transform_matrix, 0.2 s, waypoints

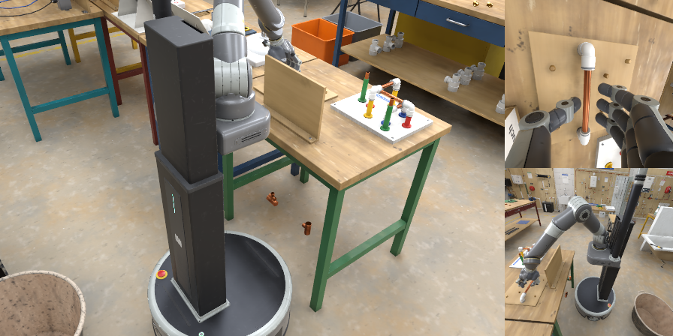R 581 356 94, 36 1 -93, 93 1 36, 27, tips 0 -26 176, 30 24 178, 0 24 178, -30 24 178. Base. Camera -563 -973 936, 46 64 -62, 82 -58 2
matrix: -0.016 0.933 0.359 0.581 1.000 0.015 0.007 0.356 0.001 0.359 -0.933 0.094; gripper: 0.027; thumb: 0.000 -0.026 0.176; index: 0.030 0.024 0.178; middle: 0.000 0.024 0.178; ring: -0.030 0.024 0.178
base: 0.000 0.000 0.000

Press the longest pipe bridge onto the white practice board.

matrix: -0.019 0.933 0.360 0.587 1.000 0.016 0.010 0.357 0.004 0.360 -0.933 0.075; gripper: 0.026; thumb: 0.000 -0.026 0.175
